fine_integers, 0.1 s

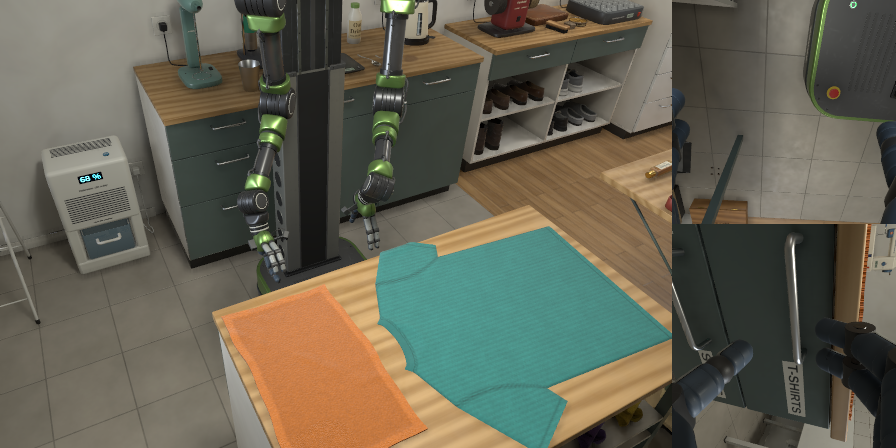R 403 -336 754, 94 0 -34, 34 0 94, 43, tips 0 -31 146, 12 29 147, -12 29 147. L 340 -8 754, 0 0 -100, -100 0 0, 126, tips 0 75 145, 12 -74 147, -12 -74 147. Base. Camera 1546 -749 1901, -69 37 -62, 45 89 2
40345,-33553,75353,14589,14673,10241,4301,0,-3066,14585,1151,2945,14670,-1151,2946,14670,33981,-760,75412,22189,-22228,-26,12610,0,7519,14543,1151,-7410,14652,-1152,-7410,14652,0,0,0

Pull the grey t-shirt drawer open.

40745,-33513,75293,14578,14630,10297,4339,0,-3068,14595,1151,2984,14677,-1152,2984,14677,33967,-763,75417,22196,-22235,-10,12610,0,7519,14543,1151,-7410,14652,-1151,-7410,14652,-23,-8,0
